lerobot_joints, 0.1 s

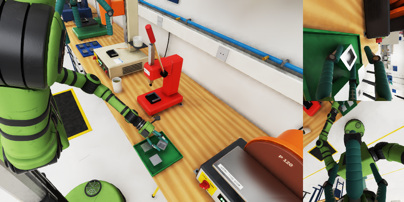R joints 166 25 -107 83 -23 115 -117, 266 -106 679, 0 0 -100, 0 -100 0, 102. L joints 51 10 -97 61 15 2 -39, 527 -142 44, 40 -80 -46, 31 -35 88, 59. Torso joints 932. Camera 174 -534 841, 41 61 -68, 84 -54 3
{"right_j1.pos": 166.0, "right_j2.pos": 24.9, "right_j3.pos": -107.1, "right_j4.pos": 82.6, "right_j5.pos": -22.9, "right_j6.pos": 115.4, "right_j7.pos": -116.9, "right_grip.pos": 100, "left_j1.pos": 50.7, "left_j2.pos": 9.9, "left_j3.pos": -97.0, "left_j4.pos": 61.1, "left_j5.pos": 14.5, "left_j6.pos": 2.1, "left_j7.pos": -38.9, "left_grip.pos": 58, "t1.pos": 931.6}

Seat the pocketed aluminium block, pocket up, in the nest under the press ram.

{"right_j1.pos": 166.0, "right_j2.pos": 24.9, "right_j3.pos": -107.1, "right_j4.pos": 82.7, "right_j5.pos": -22.8, "right_j6.pos": 115.3, "right_j7.pos": -116.8, "right_grip.pos": 100, "left_j1.pos": 50.4, "left_j2.pos": 10.4, "left_j3.pos": -96.3, "left_j4.pos": 62.1, "left_j5.pos": 14.1, "left_j6.pos": 1.5, "left_j7.pos": -39.4, "left_grip.pos": 19, "t1.pos": 931.7}
